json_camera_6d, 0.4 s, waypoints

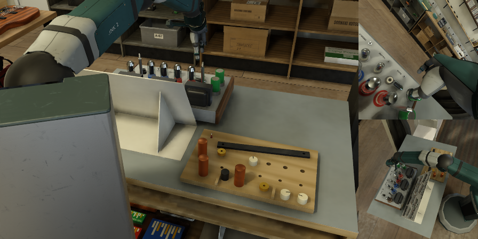R 78 -252 1321, 10 85 52, 29 -53 80, 35, tips 15 14 124, 15 83 125, 6 44 74. Base. Camera 767, -3 -81 -59
{"arm": {"position": [0.078, -0.252, 1.321], "rotation": [-0.951, -0.075, 0.301, 0.294, -0.528, 0.797], "gripper": 0.035, "thumb": [0.015, 0.014, 0.124], "index": [0.015, 0.083, 0.125], "middle": [0.006, 0.044, 0.074]}, "base": [0.000, 0.000, 0.000]}

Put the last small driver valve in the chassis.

{"arm": {"position": [0.079, -0.251, 1.322], "rotation": [-0.957, -0.040, 0.287, 0.266, -0.517, 0.814], "gripper": 0.021, "thumb": [0.015, 0.024, 0.123], "index": [0.015, 0.071, 0.124], "middle": [0.006, 0.044, 0.072]}, "base": [0.000, 0.000, 0.000]}
